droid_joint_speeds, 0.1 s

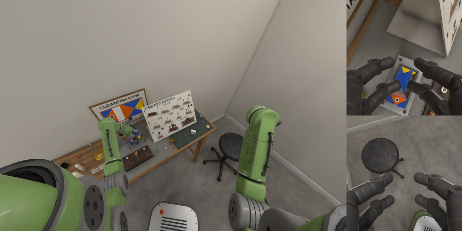R joints 12 -36 96 63 108 129 -92, 464 -384 302, 20 -47 -86, -92 -40 1, 28, tips 18 -23 147, 18 22 146, -18 23 146, -18 -23 146. L joints 31 -10 51 62 59 -104 64, 550 345 122, 45 -25 -86, -50 -87 -1, 25, tips 18 21 147, 18 -21 147, -18 -11 143, -18 11 144. Torso joints 837. Base. Camera 109 10 832, 66 8 -75, 13 -99 0

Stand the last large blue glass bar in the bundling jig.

[0.00, 0.00, 0.00, 0.00, 0.00, 0.00, 0.00, 0.77, 0.000, 0.000, 0.000, 0.000, 0.000, 0.000, 0.000, 0.000, 0.000, 0.000, 0.000, 0.000, 0.02, -0.13, -0.14, 0.07, -0.12, 0.30, -0.17, 0.80, 0.000, 0.000, 0.000, 0.000, 0.000, 0.000, 0.000, 0.000, 0.000, 0.000, 0.000, 0.000, 0.000, 0.000, 0.000, 0.00]
